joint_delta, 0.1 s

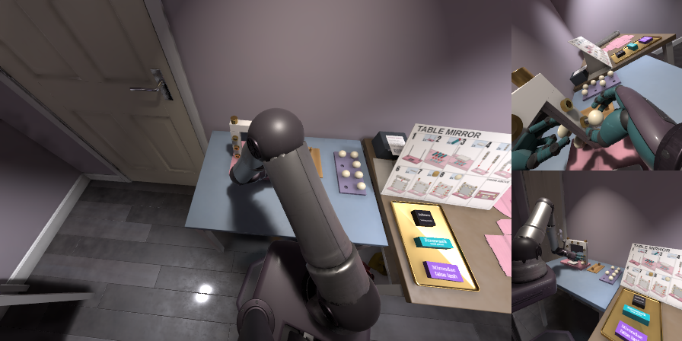R joints -54 53 2 102 107 -81 52, 482 215 115, 92 -13 -38, -13 -99 1, 41, tips 15 19 124, 25 74 126, 5 75 125, -10 43 57, -22 41 51. Torso joints 634. Base. Camera 6 181 745, 49 19 -85, 36 -93 0

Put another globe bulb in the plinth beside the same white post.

R500500500500500500500511t500495500i499506500m501506500r500498504l501499503 B500500500
